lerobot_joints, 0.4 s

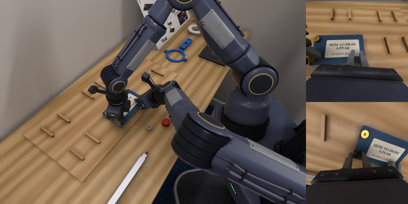R joints 14 44 6 95 -37 44 -140, 493 -277 41, 0 -1 -100, -38 -93 1, 27. L joints -35 88 36 76 60 -37 84, 401 -371 39, 43 -57 -70, -80 -60 0, 15. Torso joints 531. Base. Camera 487 206 731, -16 -61 -77, -98 20 4
{"right_j1.pos": 14.4, "right_j2.pos": 43.8, "right_j3.pos": 6.4, "right_j4.pos": 95.4, "right_j5.pos": -37.1, "right_j6.pos": 43.7, "right_j7.pos": -139.6, "right_grip.pos": 25, "left_j1.pos": -35.3, "left_j2.pos": 88.1, "left_j3.pos": 35.6, "left_j4.pos": 75.6, "left_j5.pos": 59.8, "left_j6.pos": -36.7, "left_j7.pos": 83.8, "left_grip.pos": 14, "t1.pos": 531.0, "forward.pos": 0.0, "left.pos": 0.0, "turn_left.pos": 0.0}

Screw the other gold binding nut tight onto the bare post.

{"right_j1.pos": 18.7, "right_j2.pos": 44.2, "right_j3.pos": 12.4, "right_j4.pos": 95.3, "right_j5.pos": -41.5, "right_j6.pos": 45.6, "right_j7.pos": -161.2, "right_grip.pos": 0, "left_j1.pos": -35.3, "left_j2.pos": 88.3, "left_j3.pos": 35.6, "left_j4.pos": 75.4, "left_j5.pos": 60.0, "left_j6.pos": -36.6, "left_j7.pos": 83.6, "left_grip.pos": 14, "t1.pos": 530.9, "forward.pos": 0.0, "left.pos": 0.0, "turn_left.pos": 0.0}
